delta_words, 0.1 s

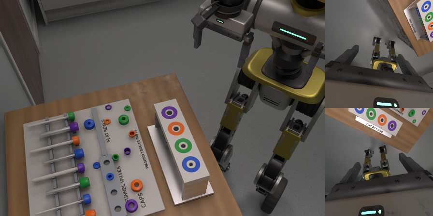R 135 555 609, 0 100 0, -82 0 57, 110. L 362 528 469, 0 100 0, -82 0 57, 110. Base. Camera 910, 0 79 62, 100 0 0

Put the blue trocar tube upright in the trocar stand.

R right 1 L near 1 B525501560
